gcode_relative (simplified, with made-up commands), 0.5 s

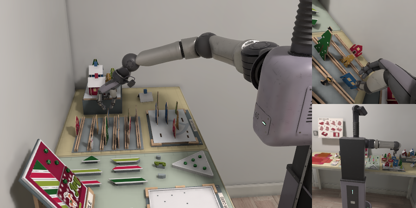R 519 -486 80, 0 0 -100, 100 0 0, 14, tips 13 26 104, 20 53 105, 5 53 105, -8 34 55. Base. Camera 451 622 614, -10 -90 -43, -99 11 1

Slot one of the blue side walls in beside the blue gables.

G91 G1 X-0.2 Y-0.6 Z-16.8 A0.0 B0.0 C0.0 S14.1
